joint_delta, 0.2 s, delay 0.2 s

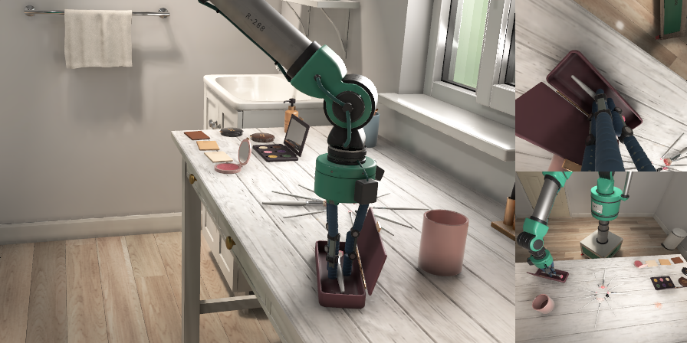R joints -15 57 21 49 0 53 79, 938 251 23, 0 0 -100, -89 -45 0, 18. Torso joints 163. Camera 1306 -740 529, -45 84 -30, 87 48 4

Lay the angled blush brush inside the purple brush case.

R500506500497500499505511
